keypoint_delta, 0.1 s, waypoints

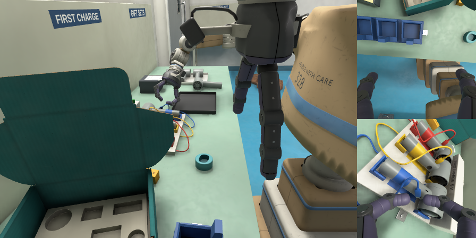R -79 346 805, -32 64 -70, -76 -62 -22, 18, tips 0 -17 130, 0 17 130. L 88 146 240, 0 100 0, 4 0 100, 126, tips 0 75 146, 0 -74 147. Base. Camera 419, -2 47 88, 100 5 0

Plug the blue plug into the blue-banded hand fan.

R501503497498504504493497500t500500500i500500500 L500500499499500501499501501 B501500500
